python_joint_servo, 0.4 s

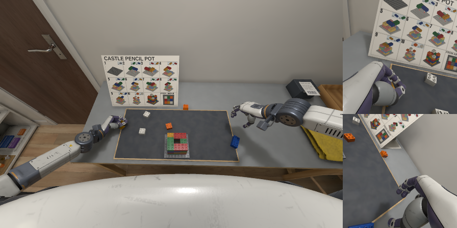R joints 77 86 -108 120 60 -28 18, 425 -337 142, 0 0 -100, 87 49 0, 55, tips 14 12 125, 24 81 126, 6 82 125, -10 40 66, -22 39 59. L joints 1 58 -42 97 -53 -2 166, 475 250 35, 24 -75 -61, -96 -29 -1, 0, tips 21 -53 120, 15 -65 125, 6 -44 65, -10 -42 60, -22 -40 53. Torso joints 759. Base. Head -1 58. Camera 118 -2 697, 53 -1 -85, -2 -100 0
right.servo_j([1.338, 1.505, -1.888, 2.101, 1.053, -0.485, 0.308])
right.gripper.move(0.055)
right.move_thumb(0.014, 0.012, 0.125)
right.move_index(0.024, 0.081, 0.126)
right.move_middle(0.006, 0.082, 0.125)
right.move_ring(-0.010, 0.040, 0.066)
right.move_little(-0.022, 0.039, 0.059)
left.servo_j([0.019, 1.014, -0.740, 1.695, -0.931, -0.037, 2.895])
left.gripper.move(0.000)
left.move_thumb(0.021, -0.053, 0.120)
left.move_index(0.015, -0.065, 0.125)
left.move_middle(0.006, -0.044, 0.065)
left.move_ring(-0.010, -0.042, 0.060)
left.move_little(-0.022, -0.040, 0.053)
torso.move(0.759)
base.move(0.000, 0.000, 0.000)
head.move(-0.020, 1.010)

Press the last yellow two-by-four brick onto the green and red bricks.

right.servo_j([1.339, 1.501, -1.887, 2.097, 1.059, -0.487, 0.303])
right.move_thumb(0.014, 0.011, 0.125)
right.move_index(0.024, 0.082, 0.126)
right.move_middle(0.006, 0.081, 0.125)
left.servo_j([0.011, 0.989, -0.730, 1.680, -0.934, -0.016, 2.895])
left.gripper.move(0.064)
left.move_thumb(0.016, 0.007, 0.123)
left.move_index(0.015, -0.100, 0.125)
left.move_middle(0.007, -0.044, 0.074)
left.move_ring(-0.009, -0.040, 0.067)
left.move_little(-0.021, -0.039, 0.058)
